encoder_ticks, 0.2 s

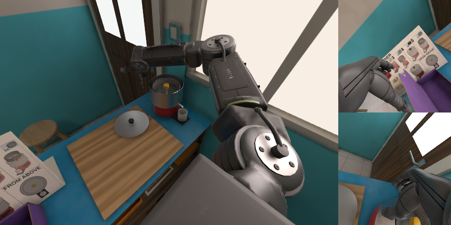R joints 103 54 -115 80 65 -58 69, 633 -403 247, 0 0 -100, 85 -53 0, 54, tips 12 6 104, 18 73 105, 4 73 105, -11 73 102, -23 74 92. L joints 132 86 -116 125 78 -73 40, 451 347 363, 0 0 -100, -100 0 0, 81, tips 13 10 103, 18 -89 104, 3 -90 105, -11 -90 102, -24 -88 86. Torso joints 817. Base. Head -47 47. Camera 109 -57 667, 46 -50 -73, -73 -68 0
3214,2667,735,2956,2786,1383,2829,54,12,6,104,18,73,105,4,73,105,-11,73,102,-23,74,92,3544,3032,733,3468,2934,1221,2505,81,13,10,103,18,-89,104,3,-90,105,-11,-90,102,-24,-88,86,817,0,0,2048,1513,2582

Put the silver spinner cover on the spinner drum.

3143,2607,728,2977,2711,1397,2963,55,12,6,104,19,73,105,4,73,105,-11,73,102,-24,74,92,3545,3031,734,3467,2936,1220,2504,81,13,10,103,18,-89,104,3,-90,105,-11,-90,102,-24,-88,86,816,0,0,2048,1513,2582
